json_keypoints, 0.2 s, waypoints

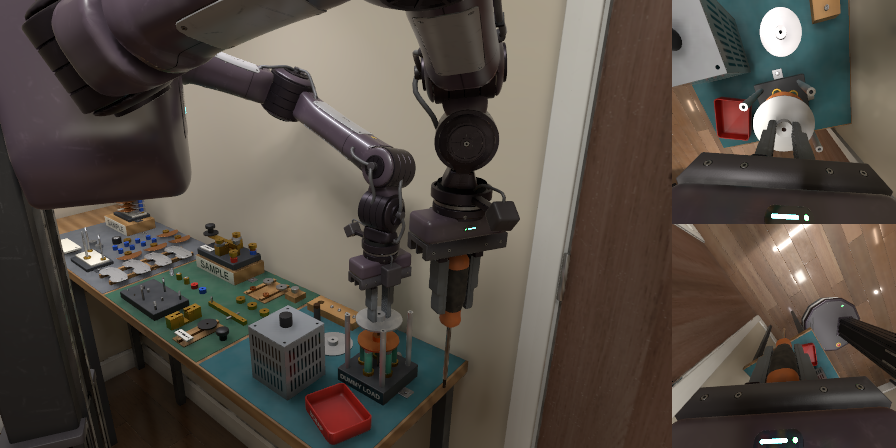R 431 -251 334, 0 0 -100, -100 -1 0, 29. L 456 25 154, 0 0 -100, 98 19 0, 21. Base. Camera 116 -721 647, 30 88 -36, 94 -33 -1
{"right": {"points": [431.4, -251.2, 453.6, 455.7, -250.3, 333.6, 406.9, -250.9, 333.7]}, "left": {"points": [455.6, 24.7, 273.8, 476.1, 29.0, 153.8, 435.3, 21.3, 153.8]}, "base": [0.0, 0.0, 0.000]}

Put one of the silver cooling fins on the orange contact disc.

{"right": {"points": [431.3, -250.8, 454.0, 441.3, -250.2, 334.0, 421.0, -250.5, 334.0]}, "left": {"points": [454.7, 24.4, 271.0, 464.6, 26.7, 151.0, 445.0, 23.0, 151.0]}}
